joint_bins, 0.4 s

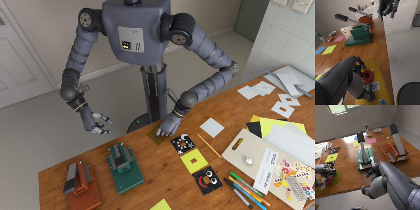R joints 27 28 -36 113 -122 70 -135, 451 -8 95, -36 59 -72, 92 34 -18, 17, tips 15 25 124, 15 70 126, 7 44 74, -10 40 66, -21 39 59. L joints -22 46 -5 131 47 -57 18, 346 210 2, -11 -28 -95, -95 31 2, 32, tips 16 -14 107, 16 -79 107, 7 -43 72, -10 -40 62, -21 -39 57. Torso joints 789. Camera 819 392 766, -61 -25 -75, -32 95 -6

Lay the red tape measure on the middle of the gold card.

128 128 128 128 128 128 128 47 128 128 128 128 128 128 128 128 128 128 128 128 128 128 128 142 138 137 144 141 106 145 104 127 131 135 127 123 136 128 128 128 128 128 128 128 128 129 128
